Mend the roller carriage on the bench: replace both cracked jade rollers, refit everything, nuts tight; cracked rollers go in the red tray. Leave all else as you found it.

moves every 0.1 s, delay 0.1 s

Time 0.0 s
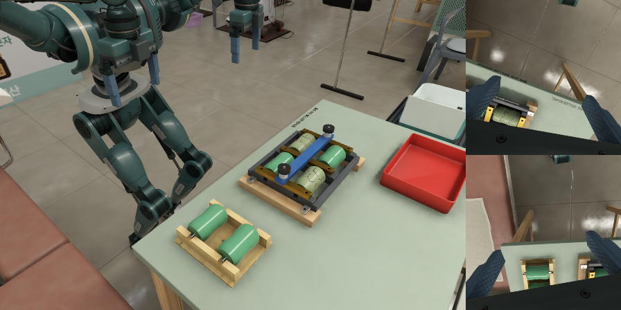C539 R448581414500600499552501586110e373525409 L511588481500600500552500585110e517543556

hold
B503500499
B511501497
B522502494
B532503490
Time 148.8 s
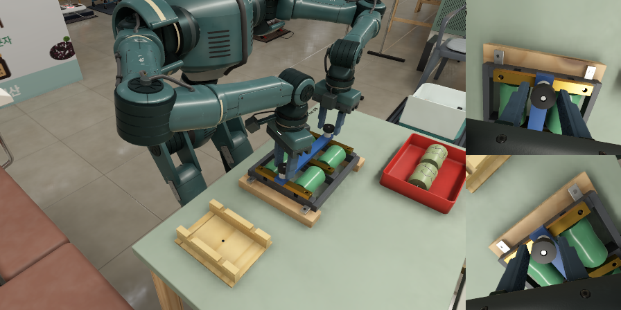C539 R532623394500600500459500591039e469558355 L568624438500600500572500430038e603565504

R500500500500502500485 L500500500500502500486
R500500500500507500500 L500500500500508500500
R500500500500526500500e500497501 L500500500500526500500e500496499
R500500500500545500500 L499500500500544500500
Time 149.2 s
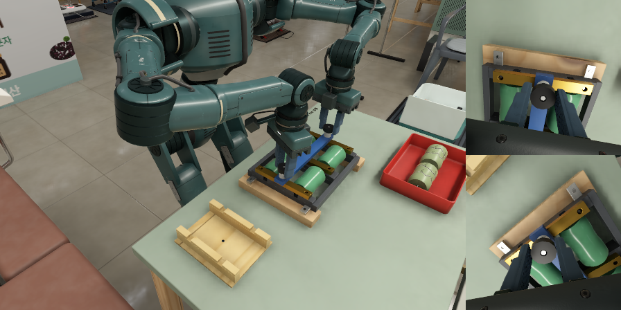C539 R532623394500600500464500593031e469558355 L568624438500600500568500427031e603565504

R500500500500553500500 L499500500500553500500
R500500499500554500493 L499500500500555500493
R500500499500554500504 L499500501500555500504e500495499
R500500499500555500500 L499500501500554500500
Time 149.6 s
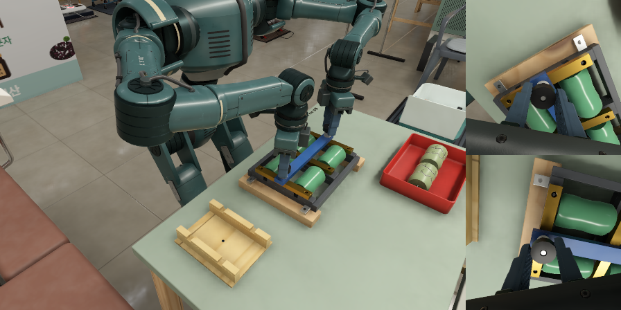C539 R532623394500600500537500593031e469558355 L568624438500600500500500400030e603564504

R500500499499555500500e501498500 L499500501500554500500
R500500499499554500500 L499500501500555500500
R500500499499554500500 L499500502500555500500
R500500499499555500500 L499500502500554500500e500496500
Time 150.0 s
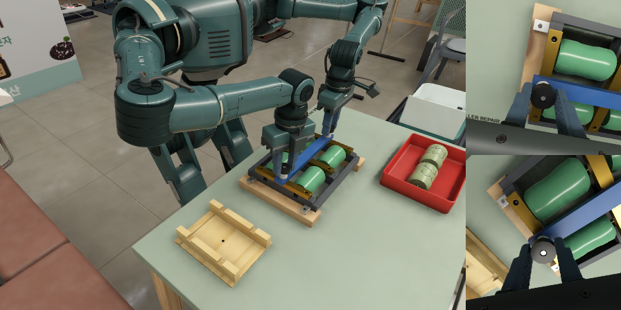C539 R532623394501600500594499535031e469558355 L568625437500600500426500433030e603562503

R499500499499555500500 L500500502500554500500
R499500499499554500500 L500500502500555500500
R499500499499554500500 L500500502500555500500
R499500499499555500500e500499500 L501500502500554500500e500494500
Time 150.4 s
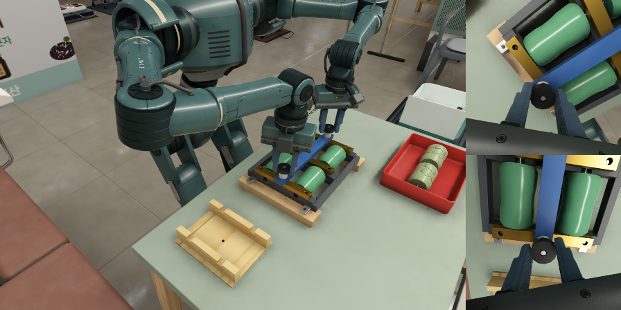C539 R532623394501600500589499455031e469560355 L568625437500600500400500510030e603561503

R499500499500555501500 L501500502500554500500
R499500499500554501500 L501500502500554500500
R499500499500554501500 L501500502500554500500
R499500499500555501500 L502500502500554500500
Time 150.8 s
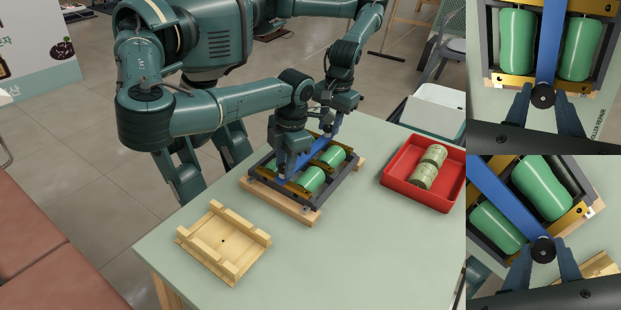C539 R532623394501600500526499404031e469561355 L567625437500600500440500580030e603560503

R499500499500555501500e500501500 L502500501500554500500
R499500500500554501500 L502500501500554500500
R499500500500554501500 L502500501500554500500
R499500500500555500500 L502500501500554500500e501495501
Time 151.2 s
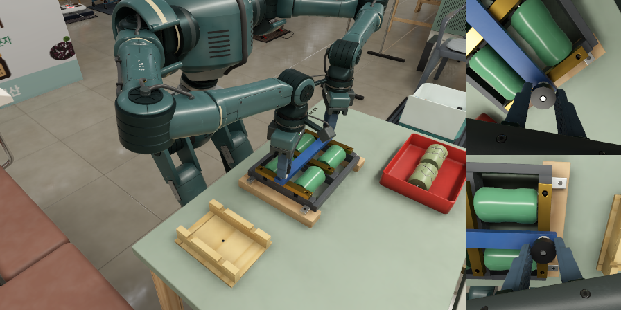C539 R532623394501600499446500416031e469562355 L567625438499600500519500598030e603559503

R499500500500555500500e500499500 L502500500500555500500
R499500500500554500500 L502500500500555500500
R499500500500554500500 L501500500500554500500
R499500500500554500500 L501500500500554500500
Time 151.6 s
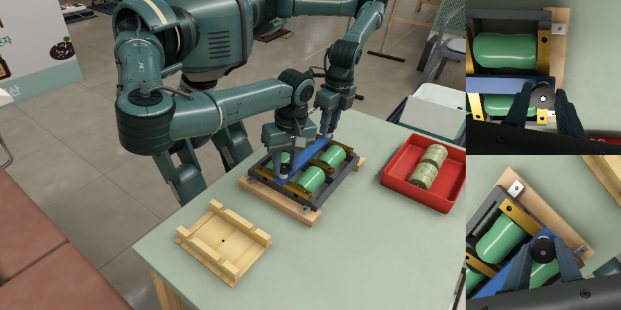C539 R532623394500600499401500483031e469562355 L567625438499600501586500552030e603558503

R499500500500554500500 L501500500500554500500e500496500
R500500500500551500500 L501500499500550500500
R500500500500532500500 L500500499500531500500
L500500499500511500500
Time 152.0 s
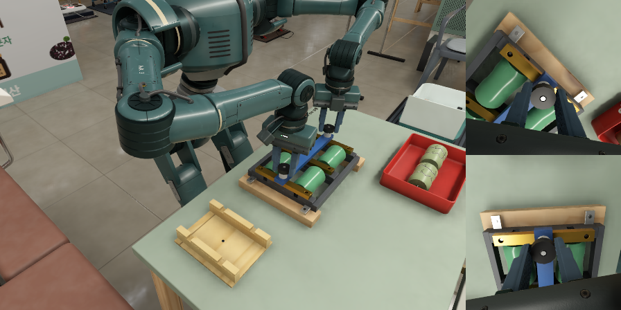C539 R532623394500600500420500560031e468564355 L568625438500600501597500475030e603557503

hold
R500500500500500500500
hold
R500500500500500500510 L500500500500499500510
R500500500500498500508 L500500500500498500508
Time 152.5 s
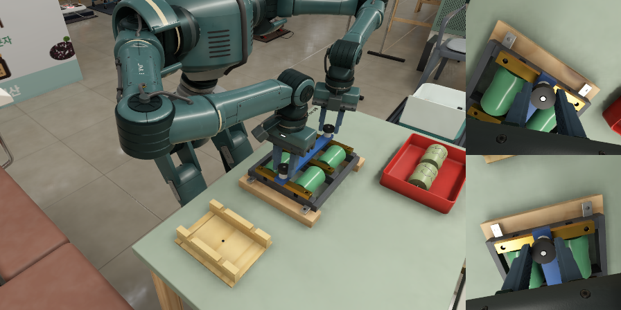C539 R532623394500600500426500567031e468564355 L568625438500600501594500465030e603557503

R500500500500493500500 L500500500500493500500
R500500500500474500500 L500500500500474500500
R500500500500455500500 L500500500500455500500
R500500500500448500500 L500500500500447500500
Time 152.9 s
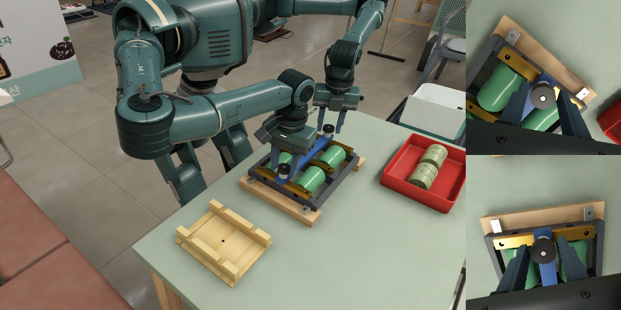C539 R532623394500600500415500552039e468564355 L568625438500600501599500483038e603557503

R500500500500446500500e501495500 L500500500500446500500e501501501
R500500500500445500500 L500500500500446500500
R500499500500446500500 L500500500500446500500
R500500500500446500500 L500501500500445500500e501500502
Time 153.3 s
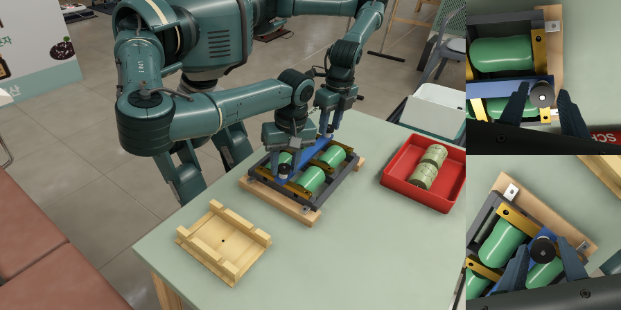C539 R532623394500600499404500473039e468563355 L568625438500600500580500560038e603558503

R500500500500446500500 L500500500499445500500
R500500500500446500500 L500500500500446500500
R500500500500445500500e500496500 L500500500500446500500
R500500500500445500500 L500500500500446500500
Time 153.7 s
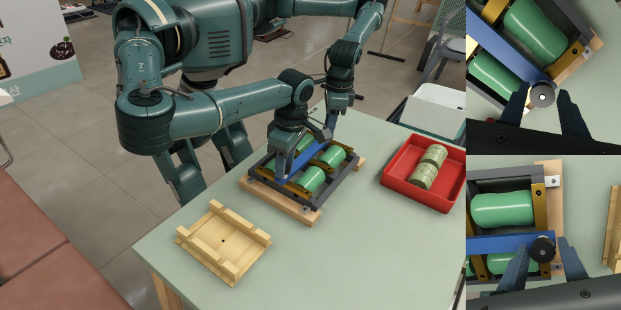C539 R532623394500600499455500411039e469562355 L568625438500600500509500600038e603559503

R500500500500446500500 L499500500500446500500
R500500500500446501500 L500500500500445500500
R500500500500446501500e500495499 L500500500500446500500
R500500500500446500500 L500500500500446500500e500501500
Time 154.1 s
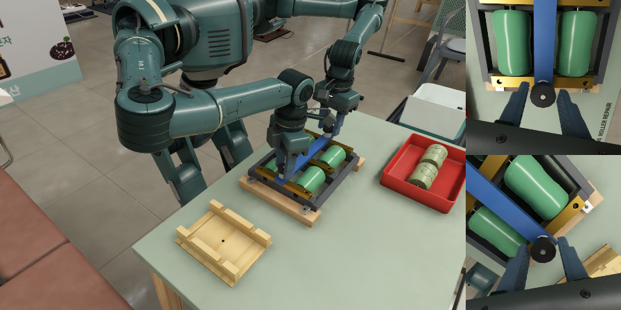C539 R532623394500600499536499407039e469561355 L568625438500600500432500573038e603560503

R500499500500446500500 L500500500500446500500
R500500500500446500500 L500500500500446500500
R500501500501445500500 L500500500500445500500
R500500500501445500500 L500500500500445500500e500501500
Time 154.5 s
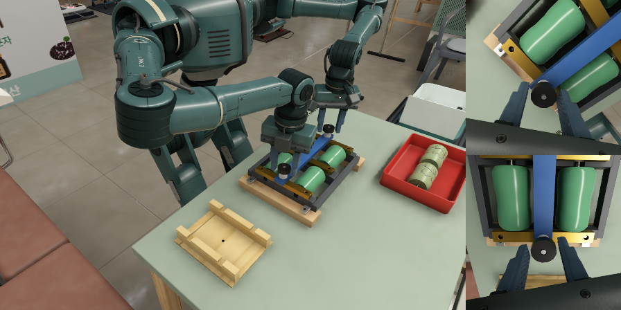C539 R532623394501600499593499463039e469559355 L568625438500600500400500500038e603561504

R500500499500446500500 L500500500500446500500
R500500500500446500500 L500500500500446500500
R500500500500446500500 L500500500500446500500
R500500500500446500500e501496500 L500500500500446500500
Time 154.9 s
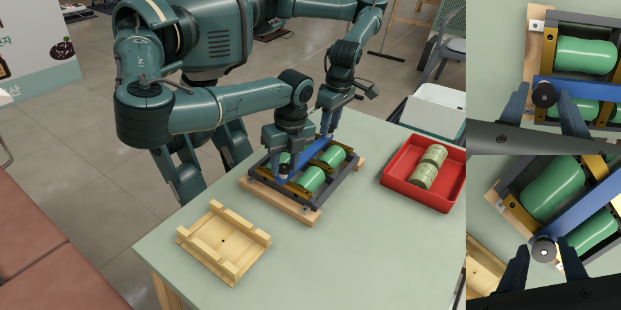C539 R532623394501600500590499544039e469559355 L568625438500600500433500425038e603563504

R500500500500446500500 L500500500500446500500e500501500
R500499500500445500500 L500500500500446500500
R500500500500445500500 L500500500500445500500
R500500500500446500500 L500500500500445500500
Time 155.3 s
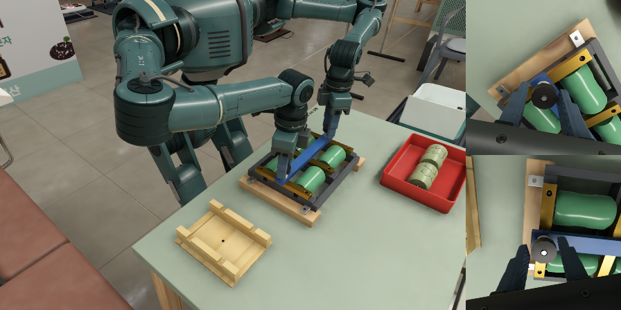C539 R532623394501600500527500596039e469558355 L568625438500600500510500400038e603564504

R500500500500450500500 L500500500500450500500
R500500500500469500500 L500500500500469500500
R500500500500489500500
hold
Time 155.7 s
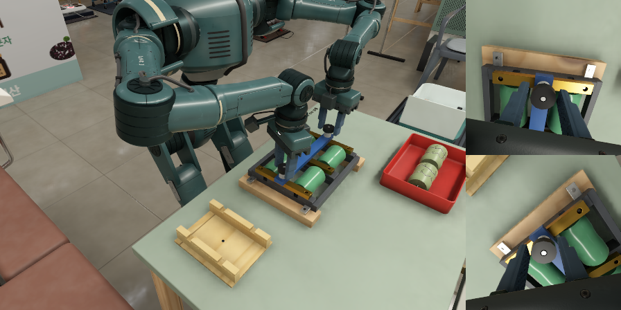C539 R532623394501600500461500592039e469558355 L568625438500600500571500429038e603566504

L499500500500500500500
hold
hold
R500500500500502500486e502496500 L500500500501502500486e501496500
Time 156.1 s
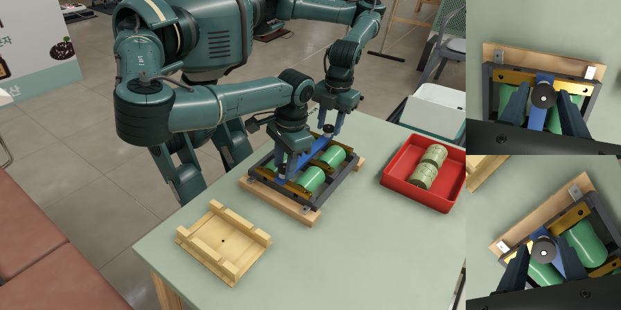C539 R532623394501600500459500591039e469558355 L568625438500600500572500430038e603566504

R500500500500508500500 L500500500501507500500
R500500500499526500500 L500500500500526500500
R500500500499544500500 L500501501500545501500
R500500500500552500500 L500501501500553501500
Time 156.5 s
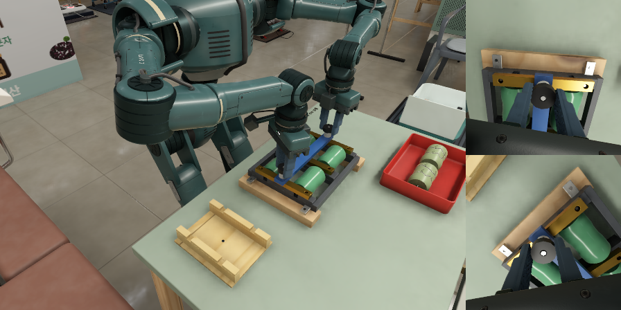C539 R532623394500600500477500597030e469557355 L568625438500600500558500418029e603565504

R500500500500555500494 L500501501500554500495
R500500499500555500500e500499500 L499501501500554500500e500495499
R500500499500554500500 L499501501500555500500
R500500499499554500500 L499501501500555500500
